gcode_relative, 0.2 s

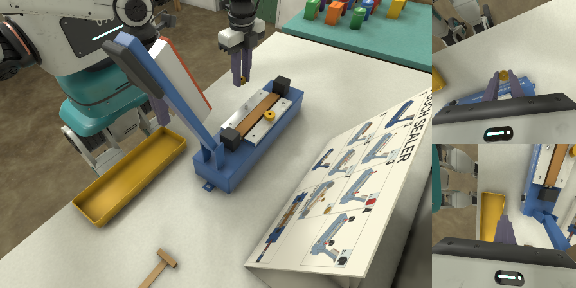R 383 -56 955, 0 0 -100, 100 7 0, 0. L 372 248 886, 0 0 -100, 15 99 0, 26. Camera 804 -300 1385, -48 46 -75, 74 67 -6

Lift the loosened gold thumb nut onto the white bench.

T1 G91 G1 X0.0 Y0.0 Z0.0 A0.0 B0.0 C0.0 S0.4
T2 G91 G1 X-16.2 Y17.5 Z-10.3 A-0.2 B0.1 C-19.6 S0.0
